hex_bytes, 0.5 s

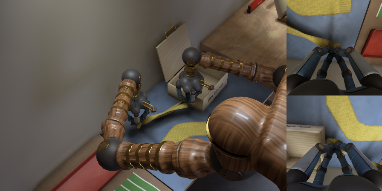R 133 1351 1180, -1 100 0, -98 -1 -18, 2, tips 0 -10 180, 13 1 180, 2 11 180, -13 2 180. L -125 1350 1069, 0 100 1, 13 1 -99, 4, tips 0 12 180, 14 0 180, 1 -12 180, -12 0 179. Base. Camera 1471, -5 74 67, 100 7 0

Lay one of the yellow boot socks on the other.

92950F80C80B800728FFF800800800800800800800800800800800800B4E9C880C7FD7FF72DFFF800800800800800800800800800800800800800800800
